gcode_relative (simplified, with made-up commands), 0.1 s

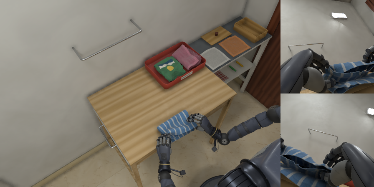R 507 45 858, 80 53 -29, 33 1 94, 20, tips 15 29 125, 21 63 125, 4 63 125, -12 63 122, -27 65 109. L 492 207 858, 70 -67 -25, -34 -1 -94, 23, tips 17 -26 125, 21 -66 126, 4 -63 125, -12 -64 122, -28 -65 109. Base. Camera 43 551 2099, 53 -24 -81, -51 -86 -8

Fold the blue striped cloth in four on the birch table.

T1 G91 G1 X-0.4 Y0.1 Z0.8 A-0.1 B-0.3 C0.0 S24.8
T2 G91 G1 X-0.1 Y-0.1 Z0.6 A0.0 B0.0 C0.0 S24.4
